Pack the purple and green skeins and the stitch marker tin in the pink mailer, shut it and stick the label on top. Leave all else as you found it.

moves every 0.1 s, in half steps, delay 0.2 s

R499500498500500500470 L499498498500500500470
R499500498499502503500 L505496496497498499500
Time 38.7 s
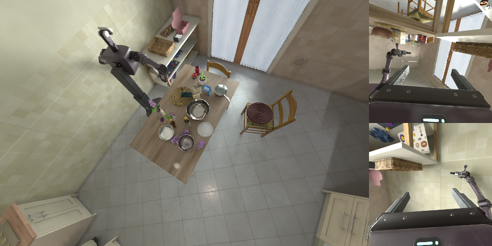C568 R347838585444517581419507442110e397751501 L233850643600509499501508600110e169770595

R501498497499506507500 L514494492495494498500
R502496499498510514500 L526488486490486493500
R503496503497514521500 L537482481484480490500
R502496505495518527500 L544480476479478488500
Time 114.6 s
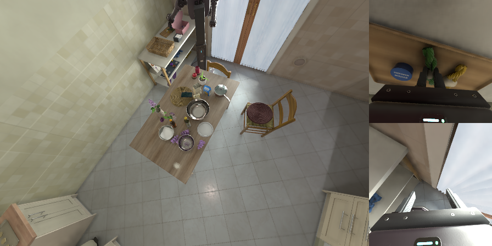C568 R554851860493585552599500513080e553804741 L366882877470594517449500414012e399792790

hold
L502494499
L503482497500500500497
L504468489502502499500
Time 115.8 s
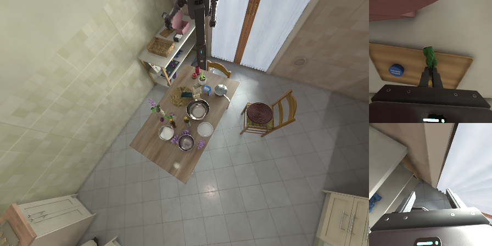C568 R553851860493585552599500513080e553804741 L363868854487597522433508426008e388783767

L539474403499522483500e505472425
L557476412500520485500e518484428
L575476428499518489500
L588476447501514493500
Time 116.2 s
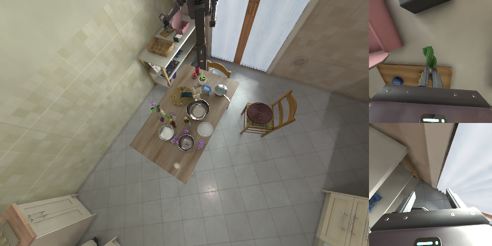C568 R553851860493585552599500513080e552804741 L367863832505597522423517438008e387775749

L599480466500512496500
L604482481501510497500
L603484499503508501500
L602486515503506503500
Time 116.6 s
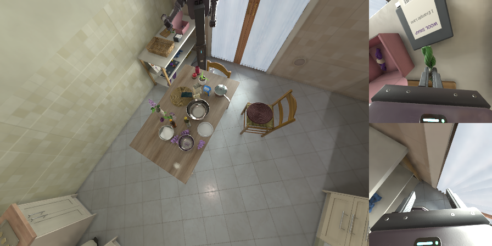C568 R554851860493585552599500513080e553804741 L385858819513597521418522448008e393774735

L594490538505506506500
L584492558507504510500e494530540
L569496574508504512500e489538562
L553500588508504514500e486542579
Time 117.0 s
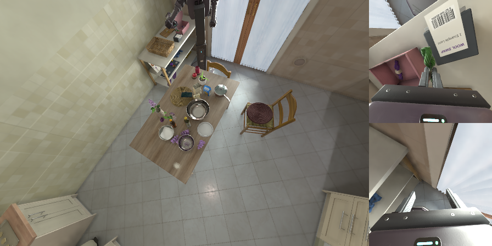C568 R554851860493585552599500513080e553804741 L407855823511597523414521453008e396776734

L541502595508504514500e494544588
L532502598508504514500e507546587
L524504597509504516500e517544580
L521508589508506514500e519536570
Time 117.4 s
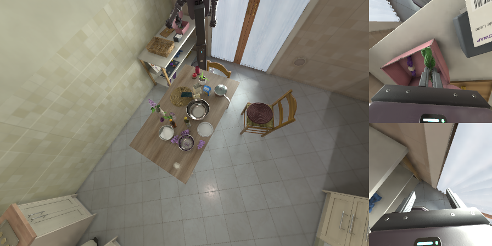C568 R554851860493585552599500513080e553804741 L420855842502596529411515456008e394786750

L515512561506506508500e515522546
L509514533504504505500
L503508512
L502500499503500501500
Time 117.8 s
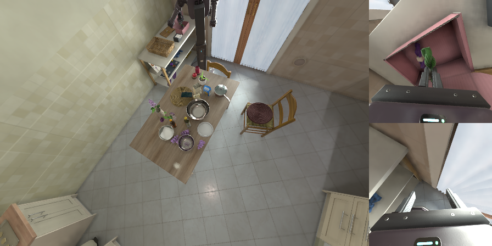C568 R554851860493585552599500513080e553804741 L424858861494594534409509461008e398793766

L501498497
hold
hold
hold
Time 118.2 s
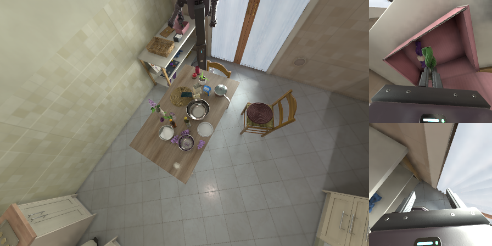C568 R554851860493585552599500513080e553804741 L425859862493593535408508461008e398794766

hold
hold
L501510497
L501524497
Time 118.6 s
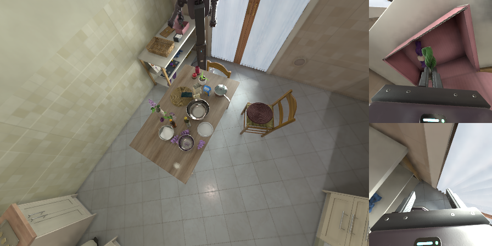C568 R554851860493585552599500513080e553804741 L425859862493593535408508461008e398793766

L503546497
L502564499
L501572497
L501570497
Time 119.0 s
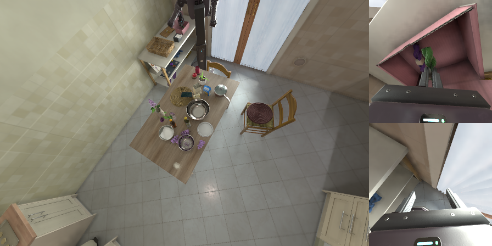C568 R554851860493585552599500513080e553804741 L425867862493593535408508461008e397793766

L504552498
L504530498502500499537e510510502
L501512497
L501502497
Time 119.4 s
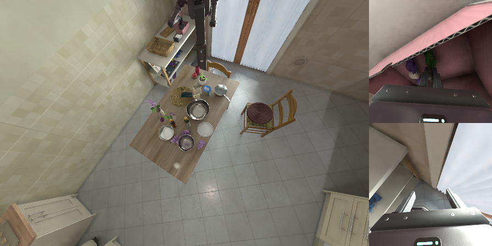C568 R554851860493585552599500513080e553804741 L424881862494593535408508461008e398794767

hold
hold
hold
hold
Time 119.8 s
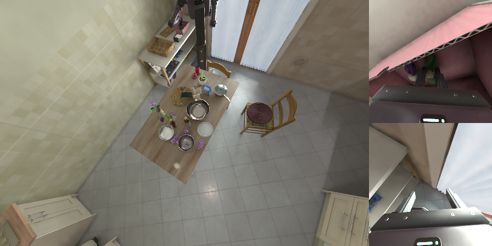C568 R554851860493585552599500513080e553804741 L424882862494593536408509461030e399795767

L501498497
hold
hold
hold
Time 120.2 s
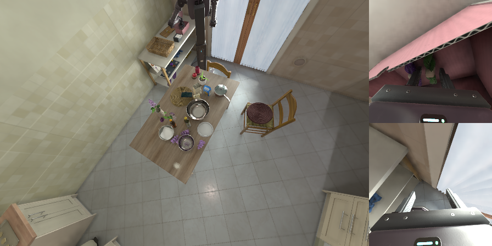C568 R554851860493585552599500513080e553804741 L424882862494593536408509461045e399795767

L502484499
L502464499
L500438496
L500416491498500501526
L495408476498502501500e492490482
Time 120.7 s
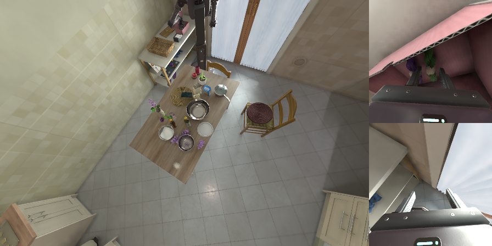C568 R554851860493585552599500513080e553804741 L424878862494593536408509461045e398794767

L489414457496504502500e488482473
L479434430494506501500e478468462
L469458413491506500500e469452446
L459478406490506498500e469438437
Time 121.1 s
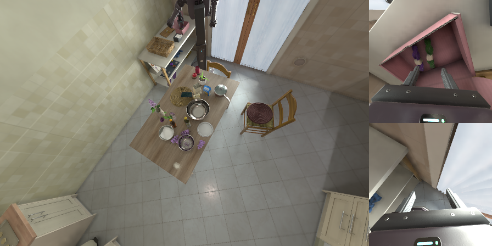C568 R554851860493585552599500513080e553804741 L423859857494594535408508463063e395790762

L448488410490506498500e476434429
L437498419493506499500e490442430
L427506432494506501500e501456436
L416512446
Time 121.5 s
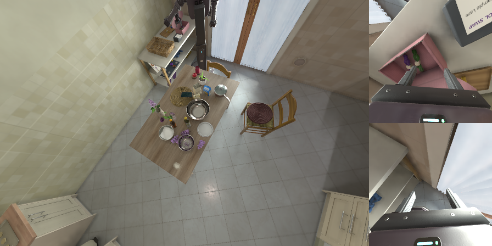C568 R553851860493585552599500513080e553804741 L413853838496596529406506467071e389777748

L409516460496502502500
L403520472
L401520486501502502500e513514494
L402522501502504504500e507524510
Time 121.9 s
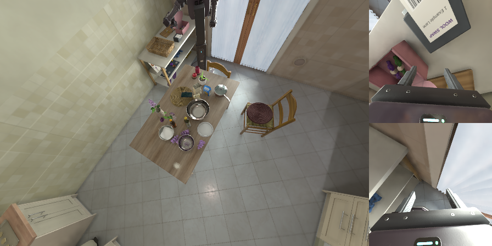C568 R554851860493585552599500513080e553804741 L394856826497597526405505469071e390770736

L406522516503502503500e489512529
L415520539506502504500e476504548
L427518562507502506500e466496564
L452512583509502505500
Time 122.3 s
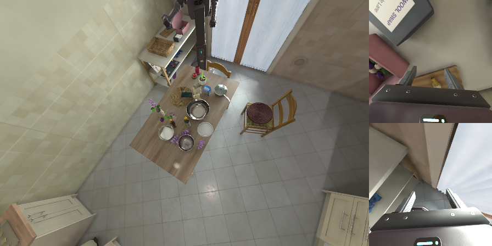C568 R554851860493585552599500513080e553804741 L372861827497596527404505471071e390772738

L478504596510502507500
L498500602510500507500
L514498602511500506500e506534566
L522494600511502506500e514538560
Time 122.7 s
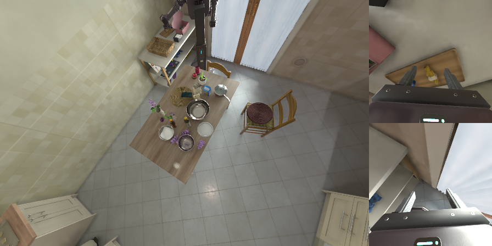C568 R553851860493585552599500513080e553804741 L361865845494594533404503474071e384773754

L528494599511502506500e518538562
L531494600511502506500e521536565
L534496599511502504500e525534565
L534500594511502504500e528530566
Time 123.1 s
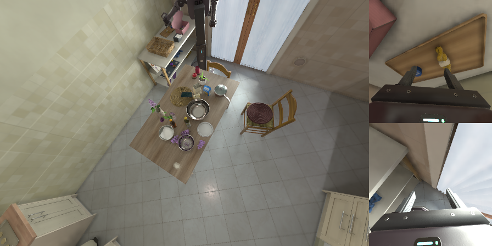C568 R554851860493585552599500513080e553804741 L365864868491591540403501474071e386780768

L529508583509502505500e530526561
L519516555506502504500
L510520526
L503512507503500501500
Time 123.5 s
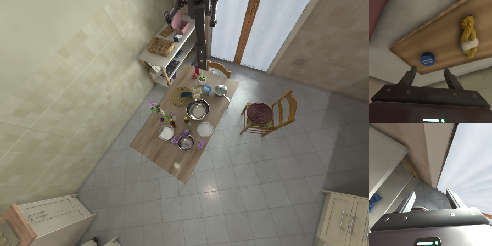C568 R554851860493585552599500513080e553804741 L372865889489588547403500476071e392787782

hold
hold
hold
L501512502500500500503
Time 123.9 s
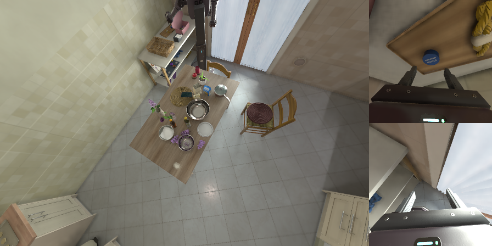C568 R554851860493585552599500513080e553804741 L373869893488587548403500477071e394789786

L500526504
L499540507
L498548510
L500542509502500499503
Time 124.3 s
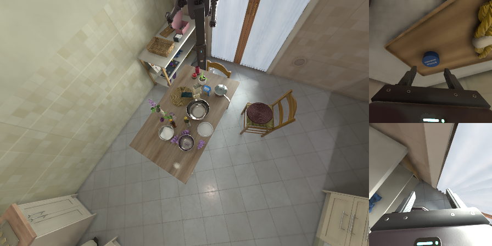C568 R554851860493585552599500513080e553804741 L372872893488587548403500477071e396789788

L501528506
L503514501
hold
hold
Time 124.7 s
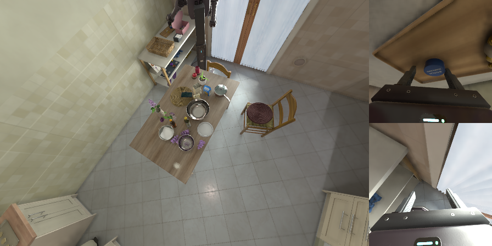C568 R554851860493585552599500513080e553804741 L372881896489587549403500477074e400791794

L501496497500500500474
hold
hold
L504498498
